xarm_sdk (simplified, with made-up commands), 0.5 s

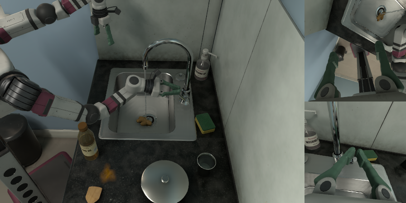R 655 -419 983, 72 -66 -20, -69 -72 -9, 3. L 542 -29 1130, 0 0 -100, 0 -100 0, 100. Camera -26 -957 1857, 46 48 -74, 73 -69 1
right.set_servo_cartesian([655.2, -419.4, 983.2, -154.9, -77.5, -68.1])
right.set_gripper_position(27)
left.set_servo_cartesian([542.3, -29.2, 1130.1, -179.8, 0.2, 0.1])
left.set_gripper_position(850)

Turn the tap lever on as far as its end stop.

right.set_servo_cartesian([648.6, -413.2, 977.7, -155.5, -76.6, -67.8])
right.set_gripper_position(2)
left.set_servo_cartesian([540.7, -27.7, 1131.2, -179.9, 0.1, 0.0])
